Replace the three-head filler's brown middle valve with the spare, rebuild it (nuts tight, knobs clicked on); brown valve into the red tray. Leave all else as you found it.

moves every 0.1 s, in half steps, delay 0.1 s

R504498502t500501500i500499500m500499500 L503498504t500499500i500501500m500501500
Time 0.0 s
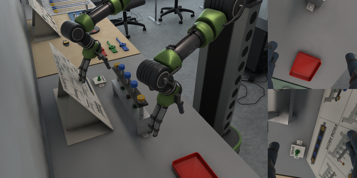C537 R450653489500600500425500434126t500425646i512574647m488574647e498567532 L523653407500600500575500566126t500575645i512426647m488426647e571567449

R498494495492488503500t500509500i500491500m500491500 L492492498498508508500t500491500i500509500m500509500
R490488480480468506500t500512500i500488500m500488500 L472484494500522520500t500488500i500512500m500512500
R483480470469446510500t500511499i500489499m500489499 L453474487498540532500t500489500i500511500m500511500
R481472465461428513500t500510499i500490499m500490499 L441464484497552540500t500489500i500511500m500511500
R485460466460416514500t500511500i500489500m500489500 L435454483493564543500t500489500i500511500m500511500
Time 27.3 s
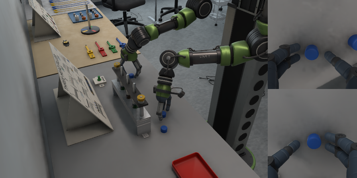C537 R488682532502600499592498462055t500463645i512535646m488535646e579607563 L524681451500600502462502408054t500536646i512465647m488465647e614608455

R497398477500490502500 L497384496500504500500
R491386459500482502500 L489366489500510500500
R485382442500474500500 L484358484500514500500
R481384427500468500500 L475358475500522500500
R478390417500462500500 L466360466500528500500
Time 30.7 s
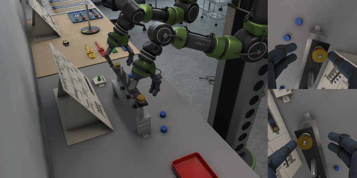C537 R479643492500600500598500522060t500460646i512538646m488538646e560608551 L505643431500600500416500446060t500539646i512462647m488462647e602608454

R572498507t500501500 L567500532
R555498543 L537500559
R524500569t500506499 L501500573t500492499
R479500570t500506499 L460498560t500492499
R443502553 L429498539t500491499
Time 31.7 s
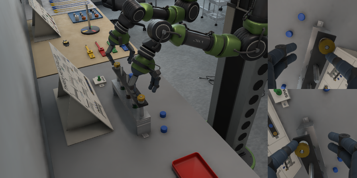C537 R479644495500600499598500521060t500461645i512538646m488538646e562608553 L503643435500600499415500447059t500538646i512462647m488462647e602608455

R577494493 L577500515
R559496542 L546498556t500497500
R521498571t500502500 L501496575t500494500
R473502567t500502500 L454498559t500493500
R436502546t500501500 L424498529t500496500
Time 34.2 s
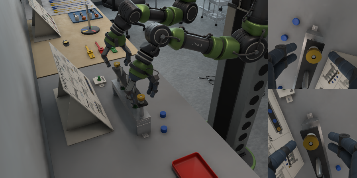C537 R475643492500600500598500522061t500460645i512538646m488538646e557607549 L501643430500600500416500446061t500540646i512462647m488462647e599607454

hold
R504498499
hold
hold
hold
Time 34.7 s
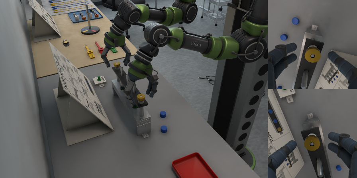C537 R475643492500600500598500522060t500460646i512538646m488538646e557607549 L501643430500600500416500446060t500539646i512462647m488462647e598607454

R502500500
hold
hold
R518500502 L515498508
R534500504 L529498512502500502500
R550500488 L552500506
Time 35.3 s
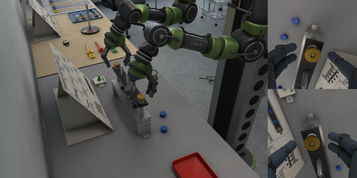C537 R475643492500600500598500522060t500460646i512538646m488538646e558607550 L501643430500600500416500446060t500539646i512462647m488462647e599607454

R561498475 L567500496
R570498484 L573500509500500500500
R573500509 L567500530
R555500543500500500500t500504499 L537500557
R524500569 L501498573t500492499
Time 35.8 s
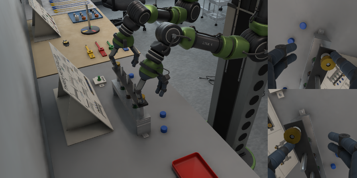C537 R485643489500600499598501522064t500457646i512538646m488538646e563608553 L511643431499600500416499446066t500545646i512462647m488462647e609608455

R479500568t500505499 L460498562t500491499
R443500551t500502500 L428496541t500489499
R428502509t500499501 L426498497
R435504468t500495501 L450502451t500505501
R474504434t500492501 L496504431t500509502
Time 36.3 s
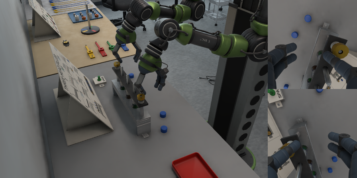C537 R485643499499600499598501522052t500469644i512538646m488538646e566608556 L508643440499600500416499445050t500529644i512462647m488462647e605608455

R519500426t500491501 L538504434t500511502
R558496449t500494501 L571504464t500511501
R580494489 L579502510
R561494542 L548496554t500498500
R523498571t500503500 L503496575t500495500
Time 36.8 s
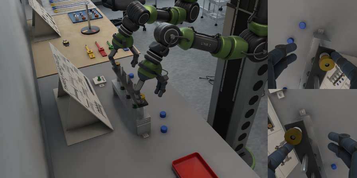C537 R485643489500600500598500522064t500456646i512538646m488538646e563608553 L511644431499600501416500446066t500546646i512462647m488462647e609608455

R473500567t500503500 L454498559t500494500
R436504546t500502500 L424500527t500497500
R426504499 L428502479
R439504456 L455502440t500505500
R478500431t500494500 L503502430t500506500
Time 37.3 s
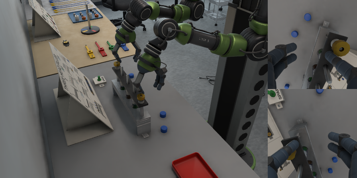C537 R484643500500600499598501522055t500465645i512538646m488538646e566608556 L507643440499600500416499446055t500534645i512462647m488462647e605608455

R523498426t500494500 L546500439t500505500
R560494455 L571498478
R575494499 L572496523
R555496543t500503500 L537496559t500498500
R520500569 L495498572t500497500
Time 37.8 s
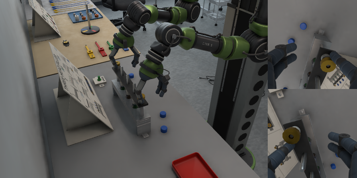C537 R486643489499600500598501522064t500457646i512538646m488538646e563608554 L512643431500600500416500446064t500543645i512462647m488462647e610608455

R472502565t500504500 L453500555t500497500
R438504543t500502500 L425502523
R430502497t500499500 L432502478
R441502456 L453502442t500507501
R480500431t500496500 L476502431t500507501
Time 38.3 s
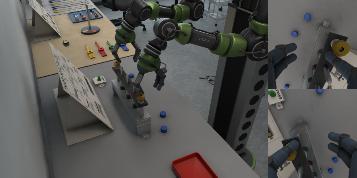C537 R484643500500600499598501522056t500464645i512538646m488538646e566608556 L507643440499600500416499446055t500534645i512462647m488462647e605608455

R523496426t500496500 L491500439t500505501
R562496457 L490496463
R574496501t500503500 L484494486t500499500
R553498545 L482496500
R518500569500500500500t500503500 L485498504t500498499
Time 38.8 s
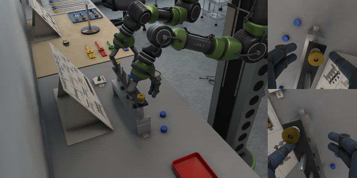C537 R486643489499600500598501522063t500458645i512538646m488538646e563608554 L503643429500600501416500446062t500541646i512462647m488462647e600608454

R472500563t500502500
R441500539
R432500496t500496500
R438500460t500493501
R454498444t500491501
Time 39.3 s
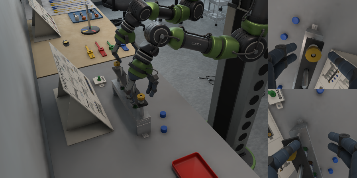C537 R484643499500600500598500522053t500467645i512538646m488538646e566608556 L501643430500600500416500446060t500539645i512462647m488462647e598607454

R469496442t500491501
R476498467
R477496491t500501500
R481498506t500502499
hold
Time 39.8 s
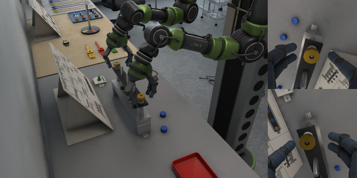C537 R477643491500600500598500522063t500458646i512538646m488538646e558608550 L501643429500600500416500446060t500539645i512462647m488462647e599607454

Rt500502500
hold
hold
R502498498
hold
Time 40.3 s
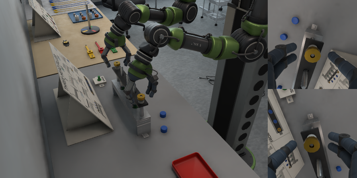C537 R475643492500600500598500522060t500461645i512538646m488538646e558607550 L500643430500600500416500446060t500539645i512462647m488462647e599607454

hold
hold
L502500500
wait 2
R500494500500500498500t500508500i500492500m500492500 L500496500500500498500t500492500i500509500m500509500
R498490500500500496500t500504500i500497500m500497500 L498492500502500496500t500496500i500503500m500503500
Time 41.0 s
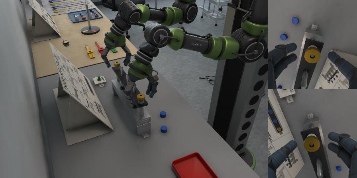C537 R475643492500600500598500522059t500461645i512538646m488537646e558607550 L501643430500600500416500446060t500539645i512462647m488462647e599607454

R496490500t500517496i500487498m500487498 Lt500483497i500513498m500513498
R498494500500500496500t500505500i500495500m500495500 L500494500t500495500i500505500m500505500
Rt500504501i500496501m500496501 Lt500496501i500505500m500505500
Rt500500501i500500501m500499501 Lt500493499i500506499m500506499
Rt500517495i500487497m500487497 Lt500477492i500518495m500518495
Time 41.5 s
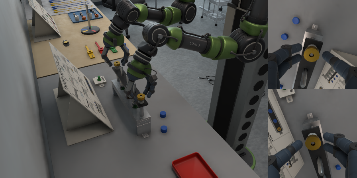C537 R474642492502600500598498522039t500472645i512529646m488528647e556607548 L500643430501600501416502446038t500528645i512472646m488473646e597607453

Rt500501500i500497500m500498500 L502498500t500495499i500504499m500504499
Rt500500502i500498501m500498501 Lt500506503i500499502m500499502
R502498502t500495502i500498501m500498501 Lt500503502i500497502m500498502
Ri500496501 Lt500495499i500503500m500504500
Ri500495500m500495500 Lt500488496i500509497m500509497
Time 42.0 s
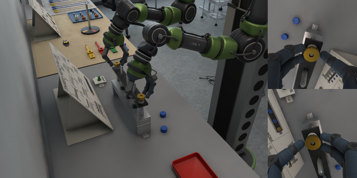C537 R474642492502600500598498522029t500476646i512522646m488522647e556607548 L500642430501600501416502446028t500523645i512478646m488478646e597607453

Ri500495500m500495500 Lt500499501i500502500m500502500
Ri500495500m500495500 Lt500503501i500498501m500499500
Ri500498500m500500499 Lt500498499i500501500m500503499
Rt500504499i500498499m500498499 Lt500491497i500506498m500507498
Rt500508498i500495498m500494498 Li500507498m500508498
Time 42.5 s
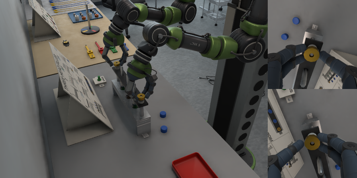C537 R475642492502600500598498522025t500476645i512518647m488518646e556607548 L500642430501600501416502446022t500520644i512481646m488480646e597607453

Rt500512496i500491497m500491497
Rt500510497i500491497m500490497 Lt500492498m500508498
Rt500510497i500490497m500490497 Li500506499
Lt500491497i500507498
Lm500509498
Lt500490497i500507498
Li500508498
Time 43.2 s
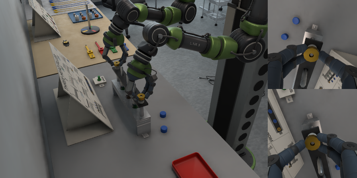C537 R474642492502600500598498522020t500480644i512517646m488516646e556607548 L500642430501600501416502446020t500519644i512482646m488481646e597607453

Lm500510497
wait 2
R502488500 L502488500
R502476500 L502478500
R502468500 L502470500
R502470500 L502468500
R502478500 L502476502
